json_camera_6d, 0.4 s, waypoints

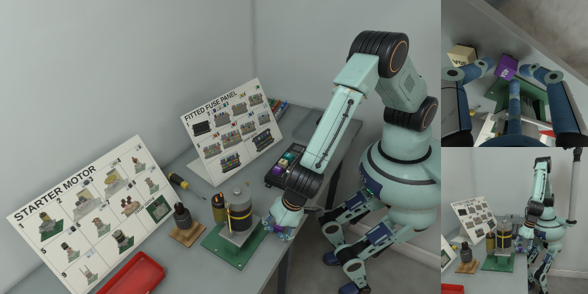R 176 254 860, -12 69 71, -55 55 -63, 36, tips 0 -43 147, 15 9 147, -15 9 146. Base. Camera 774, -10 -79 -60
{"arm": {"position": [0.176, 0.254, 0.860], "rotation": [0.825, 0.469, -0.315, -0.552, 0.552, -0.625], "gripper": 0.036, "thumb": [0.000, -0.043, 0.147], "index": [0.015, 0.009, 0.147], "middle": [-0.015, 0.009, 0.146]}, "base": [0.000, 0.000, 0.000]}

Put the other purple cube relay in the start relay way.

{"arm": {"position": [0.175, 0.255, 0.862], "rotation": [0.833, 0.457, -0.311, -0.540, 0.554, -0.633], "gripper": 0.027, "thumb": [0.000, -0.038, 0.147], "index": [0.010, 0.006, 0.147], "middle": [-0.011, 0.007, 0.146]}, "base": [0.000, 0.000, 0.000]}
